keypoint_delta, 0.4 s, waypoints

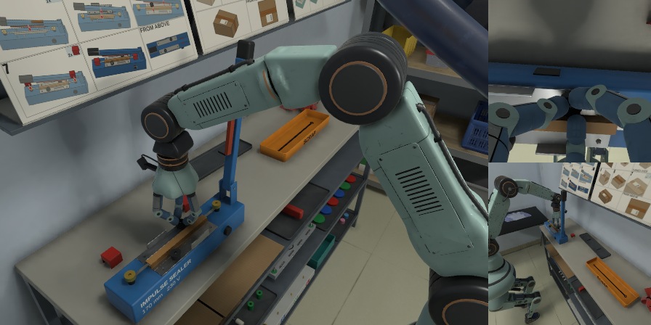R -134 559 593, 0 100 0, 88 0 47, 10, tips 0 -10 144, 14 0 145, -9 12 145. Base. Camera 1489, 1 57 82, 100 -1 0

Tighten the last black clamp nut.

R500503500507500512494500486t500500500i492504498m501492498
